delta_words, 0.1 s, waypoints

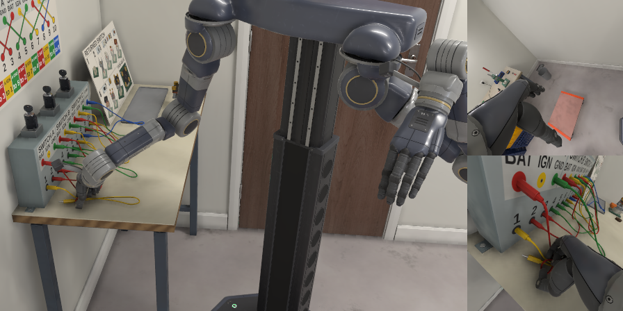R -424 888 1216, -29 95 -7, -23 0 97, 12, tips 17 28 107, 17 66 108, 6 43 74, -10 40 66, -21 39 59. L 322 480 765, 0 100 0, 58 0 81, 96, tips 15 12 123, 21 -106 124, 4 -106 125, -13 -107 122, -28 -104 102. Base. Camera 885, 2 50 87, 100 -5 0

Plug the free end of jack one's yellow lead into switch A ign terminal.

R left 4 up 1 near 2 tipaway 0 open 3t499497502i500500500m500500500r500500500l500500500 L left 1 away 1 tipaway 0 B500500500
